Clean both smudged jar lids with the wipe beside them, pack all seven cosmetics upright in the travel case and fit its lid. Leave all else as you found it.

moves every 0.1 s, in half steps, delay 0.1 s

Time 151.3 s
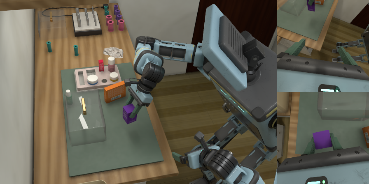C544 R497756483456587477452499588045e519731572 L556740420469565569592502539110e631752365

R445476591500508500500e525486574
R444476589500508500500
R446476588500508500500
R447478590500508500500
R445478591500508500500
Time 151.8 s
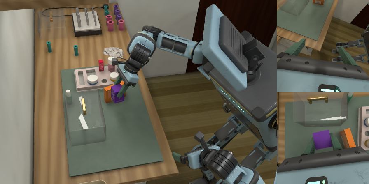C544 R483749507455587480458499591045e527729590 L556740420469565569592502539110e631752365

R445476591500508500500
R445476591503508501500
R445476591501508502500
R447478590500508500500e524492533
R447478590500508500500e519486527
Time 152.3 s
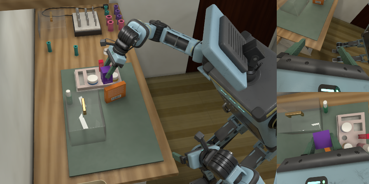C544 R469743532453587483465499594045e534728601 L556740420469565569592502539110e631752365

R446478588501508502500
R446484588500510500500
R447492586500508500500
R451506582501508502500
R455522575501508502500
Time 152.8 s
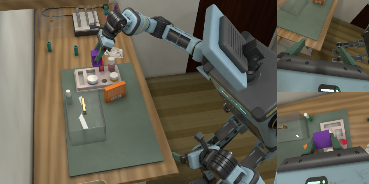C544 R455740556453587487472499596045e538727604 L556740420469565569592502539110e630752365

R463540563
R470552551500504500500
R479562536500504500500
R486566522
R492568512
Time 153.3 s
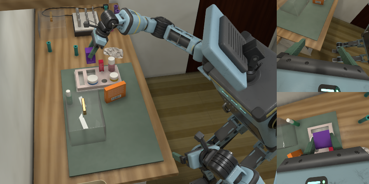C544 R447755571452587489476499597045e540730608 L556740420469565569592502539110e630752365

R498566505
R500560500
R500550500
R500530500
hold
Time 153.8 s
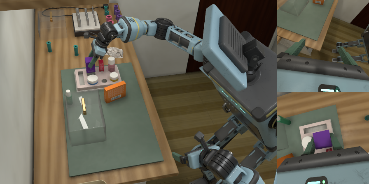C544 R446769571452587489476499597045e543732610 L556740420469565569592502539110e630752365

hold
hold
R500504500500502500500
R502510499
R502512499
R500510500
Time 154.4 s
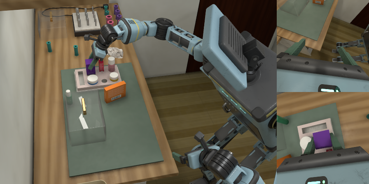C544 R447771571452587489477499597045e543733610 L556740420469565569592502539110e630752365

R500512500
R500518500
R500522500
R500520500
R500514500
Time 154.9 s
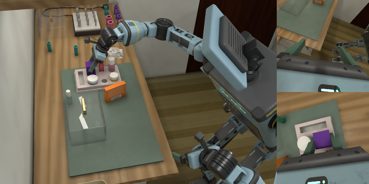C544 R447775571452587489477499597045e543733610 L556740420469565569592502539110e630752365

R500510500
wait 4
R501502502
hold
hold
R501502502500500500511
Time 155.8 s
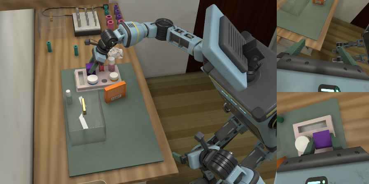C544 R447777571452587489477499597045e543734610 L556740420469565569592502539110e630752365

hold
hold
R499500498
hold
hold
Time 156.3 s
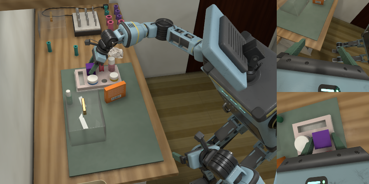C544 R447777571452587489477499597056e543734610 L556740420469565569592502539110e630752365

hold
R500476500
R502450499
R505424496
R511410486500498500500
R522408470500496500500e494480496
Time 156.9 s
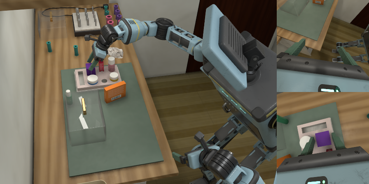C544 R448763570452587489476499597056e543732610 L556740420469565569592502539110e630752365

R536416453500496500500
R549436438500494500500
R557460428499494503500
R562480419499492503500
R566492417498492501500
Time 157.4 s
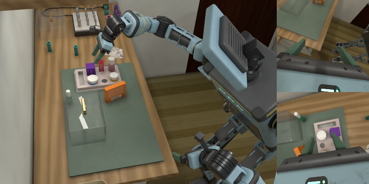C544 R460747553451586486471499596056e542729609 L556740420469565569592502539110e630752365

R567498415498492501500
R565500415498492501500
R565500415498492501500
R565500415498492501500e478496475
R567500415498492501500e475492470
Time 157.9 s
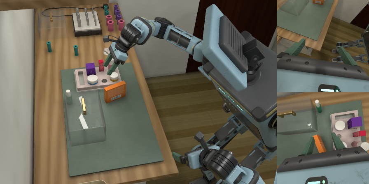C544 R476747533450585482465500594056e538729605 L556740420469565569592502539110e631752365

R567500415500492500500
R565502415500492500500
R565502415498492501500
R567500416498492501500
R567500416498492501500e464492435
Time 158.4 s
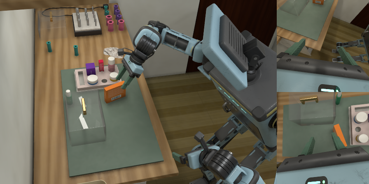C544 R493747509450584478459500591056e528729592 L556740420469565569592502539110e631752365

R565500415498492501500
R565498415498492501500
R565498415499492503500
R566500417499492503500
R565500420498492501500e481484410
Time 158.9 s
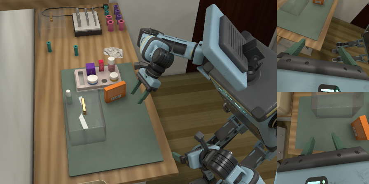C544 R510747486450583473452500588056e519727570 L556740420469565569592502539110e631752365

R562500423500492500500
R552500435500494500500e493480422
R540500449498496501500e498474444
R522500470e501476473
R507500490500498500500
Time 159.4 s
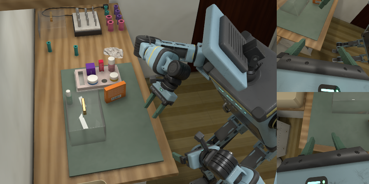C544 R524747469451582470448500585056e517721552 L556740420469565569592502539110e630753365

hold
hold
R500500500
B500498500
B500494500
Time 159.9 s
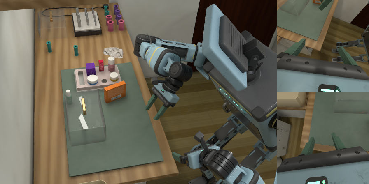C544 R524747468451582470447500585056e517720553 L556740420469565569592502539110e630752365

B501489500
B502485500
B502482500
B502478500
B502475500
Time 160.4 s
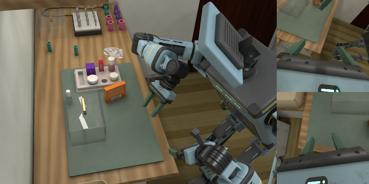C544 R520747474451582470447500585056e512720559 L552740426469565569592502539110e626752372

B502472500
B503469500
B503466500
B503464500
B503463500
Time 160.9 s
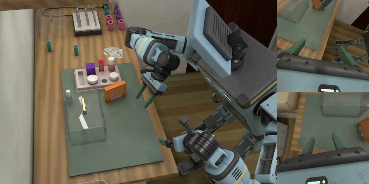C544 R509747490451582470447500585056e502720574 L541740442469565569592502539110e616752386

B504462500
B504462500
B503462500
B503461500
B503462500
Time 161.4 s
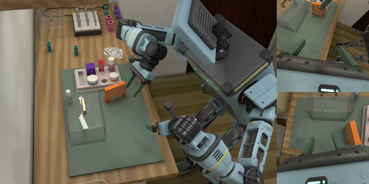C544 R499747505451582470447500585056e491720591 L531740457469565569592502539110e604752403

B503464500
B503466500
B503468500
B503470500
B503473500
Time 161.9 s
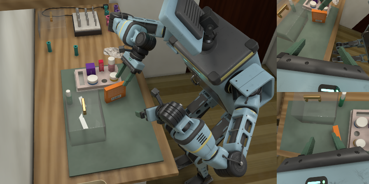C544 R488747521451582470447500585056e480720606 L520740472469565569592502539110e594752418

B502476500
B502480501
B501484501
B501488500
B501492499
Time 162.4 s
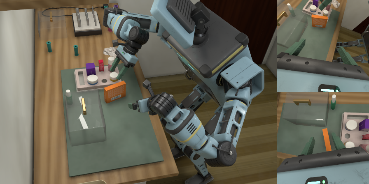C544 R482747530451582470447500585056e475720614 L514740482469565569592502539110e589752426

B501496500
hold
hold
hold
hold
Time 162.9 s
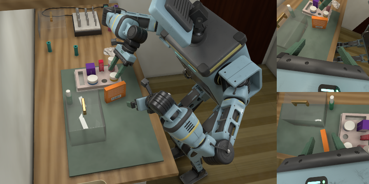C544 R481746531451582470447500585056e474720615 L513740483469565569592502539110e588752427

R500524500500500500494 L505500482500494500500
R501548497501500502488 L511500462500490500500
R503558497503500501500 L518500439500484500500
R503554497 L520500429500480500500
R502534499 L519500436500482500500
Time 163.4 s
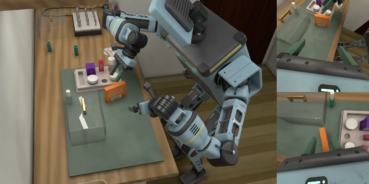C544 R481757530451582471447499585044e473726614 L516740471462565565587502549110e597752424

R500512500 L514500454500486500500
L508500474
R500500500
hold
hold
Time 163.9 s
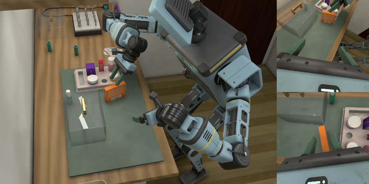C544 R481759530451582471447499585044e473727614 L518740465458565563584502554110e602752422

hold
hold
R499500498
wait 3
R502514499
R502528499
R502542499
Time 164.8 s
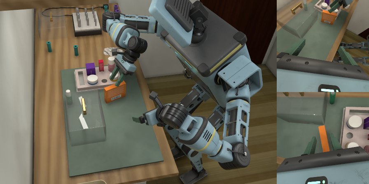C544 R481763530451582471447499585044e473729614 L518740465458565563584502554110e602751422

R500546500e500522504
R500544500e501516502
R500534500
R500522500
R501512502
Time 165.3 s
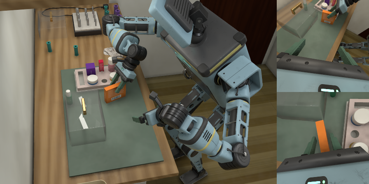C544 R481772530451582471447499585044e473734615 L518740465458565563584502554110e602752422

hold
hold
R499500498500500500478
hold
R500500500
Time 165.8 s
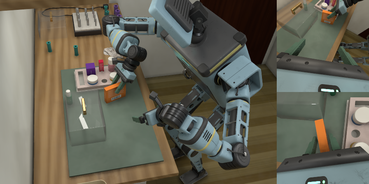C544 R481772530451582471447499585024e473734615 L518740465458565563584502554110e602752422

hold
hold
hold
R500476500
R500450500
R496422502500498500500
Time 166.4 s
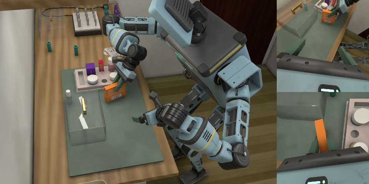C544 R481767530451582471447499585024e473732615 L518740465458565563584502554110e602752422

R491406504500494500500
R481402511500484500500
R470406516500476500500e506456548
R460420523500468500500
R454436525498464501500
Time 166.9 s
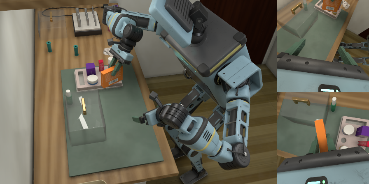C544 R474742534458582462431499572024e475721624 L518740465458565563584502554110e602752422

R453454526498464501500
R453466526500464500500
R454474525500462500500
R455480527501462502500
R453484528499464503500
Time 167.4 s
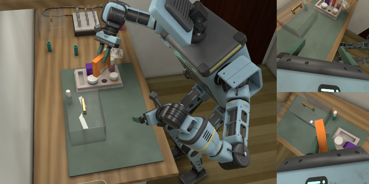C544 R463734541472583451412499548024e478723638 L518740465458565563584502554110e602752422

R453488528500464500500
R453492528500464500500
R456496529500462500500
R456502529501462502500
R454508530501462502500
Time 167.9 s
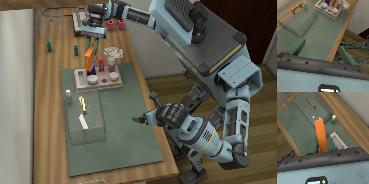C544 R451733549491583444401500515024e479726642 L518740465458565563584502554110e602752422

R454518530500464500500e501508502
R456528529500464500500
R458544528501466502500
R464558523501470502500
R473566517500478500500
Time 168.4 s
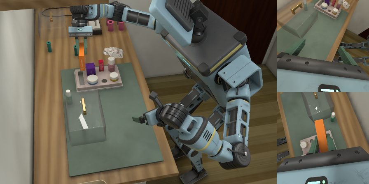C544 R439744557511583445402500481024e479730641 L518740465458565563584502554110e602751423

R482568513500486500500
R490568507
R495564504501498502500
R498560501
R500548500
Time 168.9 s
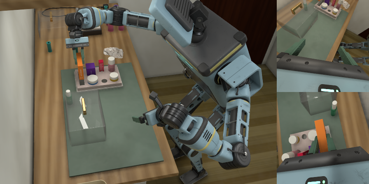C544 R437760558513583446403500476024e480737643 L518740465458565563584502554110e602751423

R500528500
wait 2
R500498500
R500500500
R500504500
R500510500
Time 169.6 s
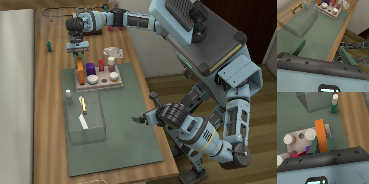C544 R437764558513583446403500477024e480739644 L518740465458565563584502554110e602751423

R500512500499498498500
R500512500
R500514500500500500500
R502518499
R500520500
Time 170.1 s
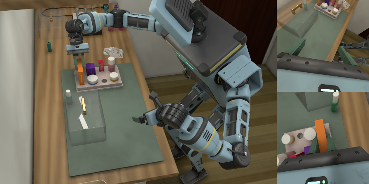C544 R437767558514583445403501476024e481740644 L518740465458565563584502554110e602751423

R500520500
R500516500
R500510500
R500504500
hold
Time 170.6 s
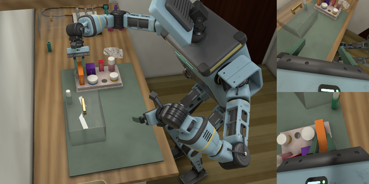C544 R438772558514583445403501476024e481742644 L518740465458565563584502554110e602751423

hold
R500500500500500500511
hold
hold
hold
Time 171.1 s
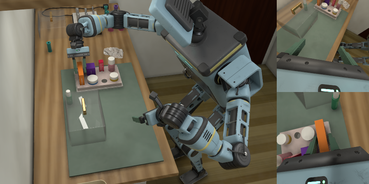C544 R438772558514583445403500476035e481742644 L518740465458565563584502554110e602751423

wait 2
R500476500
R499446498e493474494
R498420486
R494410468500504500503
R487426438500506500500
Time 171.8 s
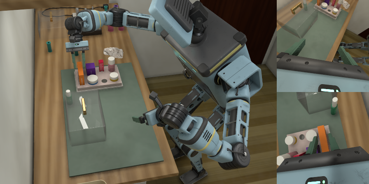C544 R437756555513583445403500477038e478735640 L518739465458565563584502554110e602752422

R480456412500508500500
R477486396500510500500
R475504393500512500500
R475516393500512500500
R478524398501512502503
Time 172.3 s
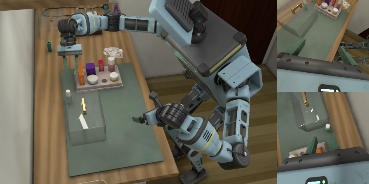C544 R430752529509583445401501486038e473731615 L518740465458565563584502554110e602752422

R485538428
R491546462498504501500
R495534489
R497512499
hold
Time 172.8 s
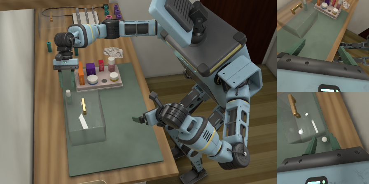C544 R428760519506583444401500490041e473734606 L518740465458565563584502554110e602752422

hold
hold
hold
R500514500
R500528500
R500540500
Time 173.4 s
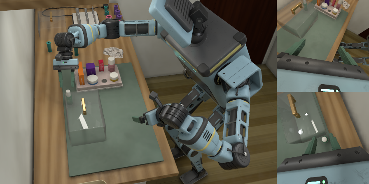C544 R428762519506583444401500490041e473735607 L518740465458565563584502554110e602752422

R500542500
R500540500
R500532500
R500522500
R498512501
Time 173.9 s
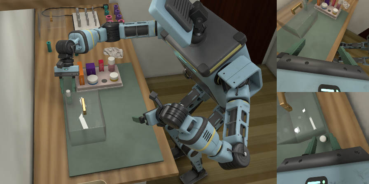C544 R428772519506583444401500490041e474740608 L518740465458565563584502554110e602752422

hold
hold
R502500499501500502477
hold
hold
